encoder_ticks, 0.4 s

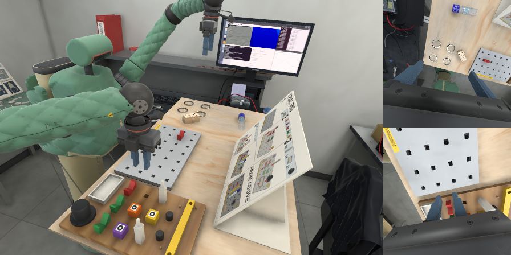R joints -20 110 42 120 116 -96 -45, 568 -437 1156, 0 0 -100, 100 -5 0, 26. L joints 151 32 -116 94 -40 98 -126, 632 110 1402, 0 0 -100, 0 -100 0, 110. Torso joints 553. Base. Camera 817 -861 1581, -20 83 -52, 96 27 6
1817,3304,2522,3409,3372,950,1538,26,3764,2407,731,3119,1590,3165,619,110,553,0,0,2048

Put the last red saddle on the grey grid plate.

1843,3233,2501,3396,3320,894,1488,26,3764,2409,731,3120,1589,3165,618,110,554,0,0,2048
